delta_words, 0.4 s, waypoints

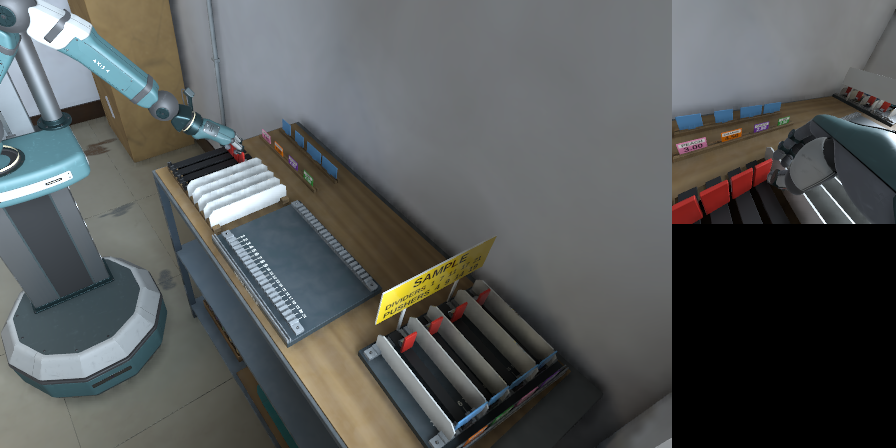R -250 830 1105, 19 88 45, 94 -3 -33, 15, tips 15 32 125, 24 61 125, 6 62 125. Base. Camera 948, 5 72 70, 100 -7 0

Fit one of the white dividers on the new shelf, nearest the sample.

R right 60 down 1 near 135 tipaway 14 cw 24 tipright 3 close 1t500500500i500500500m500500500
